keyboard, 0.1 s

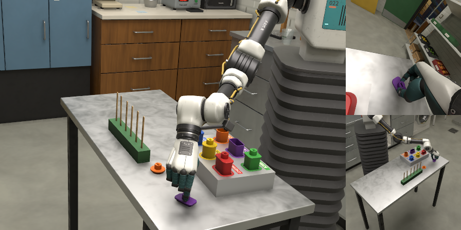R 80 614 1027, 0 100 -4, -14 -4 -99, 7, tips 15 31 124, 16 61 125, 6 44 67, -10 40 59, -21 40 54. Base. Camera 641, 3 36 93, 100 -7 0

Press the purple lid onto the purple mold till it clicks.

> d1 r12 w1 e1 x7 middle 0 0 -1 ring 0 1 -1
